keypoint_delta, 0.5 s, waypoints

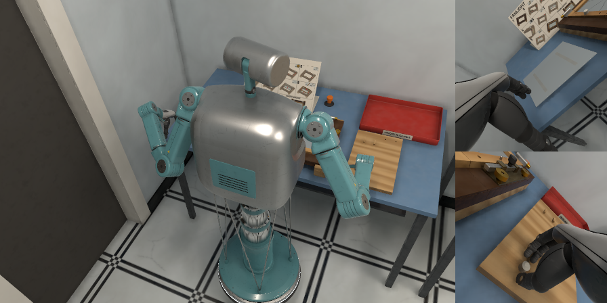R 481 1364 1119, 0 100 0, 42 0 91, 30, tips 15 24 124, 24 69 125, 6 69 125. L -388 1205 1349, 0 100 0, -43 0 -90, 96, tips 15 12 123, 21 -106 124, 4 -106 125. Base. Camera 1401, -7 72 69, 100 9 0

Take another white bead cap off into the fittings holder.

R491440518502501504495501497t500501500i500501500m500500499 B500500500
